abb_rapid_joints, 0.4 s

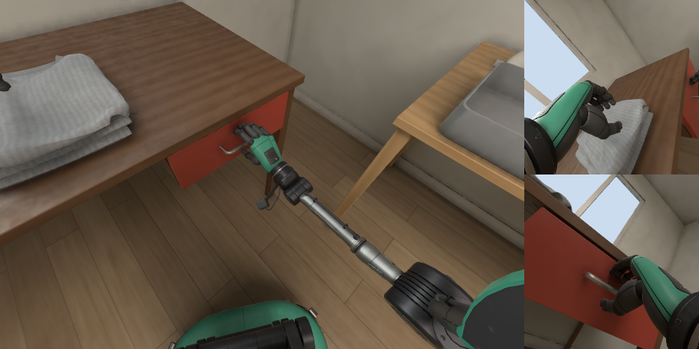R joints 23 19 -30 76 5 28 17, 622 -69 703, 78 47 -41, 35 21 91, 55, tips 15 16 124, 21 86 124, 4 86 125, -13 78 121, -27 80 109. L joints 9 45 30 139 63 -67 4, 490 282 985, 50 -18 -85, -80 29 -53, 35, tips 15 -22 125, 21 -72 125, 4 -72 125, -12 -73 121, -28 -74 109. Torso joints 157. Base. Head -12 42. Camera 182 -18 1184, 55 -15 -82, -20 -98 5
T_ROB_R: MoveAbsJ [23.2,19.3,-29.5,76.3,4.7,28.2,17.2], vmax, fine, tool0;
T_ROB_R: g_MoveTo 54.9;
T_ROB_R: Set_thumb [14.6,16.2,124.1];
T_ROB_R: Set_index [21.1,85.9,124.4];
T_ROB_R: Set_middle [4.1,86.3,125.0];
T_ROB_R: Set_ring [-12.7,78.2,121.5];
T_ROB_R: Set_little [-27.4,80.2,109.3];
T_ROB_L: MoveAbsJ [9.4,45.4,29.7,138.6,63.1,-66.6,4.1], vmax, fine, tool0;
T_ROB_L: g_MoveTo 35.4;
T_ROB_L: Set_thumb [14.9,-21.7,124.6];
T_ROB_L: Set_index [21.0,-72.3,125.5];
T_ROB_L: Set_middle [3.9,-72.0,125.0];
T_ROB_L: Set_ring [-12.5,-72.8,121.2];
T_ROB_L: Set_little [-27.9,-74.0,109.0];
Set_torso [157.0];
Set_base [0.0,0.0,0.0];
Set_head [-11.9,42.0];

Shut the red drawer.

T_ROB_R: MoveAbsJ [23.7,19.1,-29.7,75.9,4.7,27.5,17.3], vmax, fine, tool0;
T_ROB_R: g_MoveTo 54.4;
T_ROB_R: Set_thumb [14.7,16.3,124.1];
T_ROB_R: Set_index [21.1,88.8,125.6];
T_ROB_R: Set_middle [4.1,81.7,126.1];
T_ROB_R: Set_ring [-12.7,78.7,121.5];
T_ROB_R: Set_little [-27.5,80.4,109.3];
T_ROB_L: MoveAbsJ [9.4,45.4,29.6,138.4,63.1,-66.5,4.1], vmax, fine, tool0;
T_ROB_L: g_MoveTo 35.6;
T_ROB_L: Set_thumb [14.6,-21.0,125.1];
T_ROB_L: Set_index [20.7,-72.9,125.6];
T_ROB_L: Set_middle [4.4,-72.0,125.8];
T_ROB_L: Set_little [-27.8,-74.1,109.0];
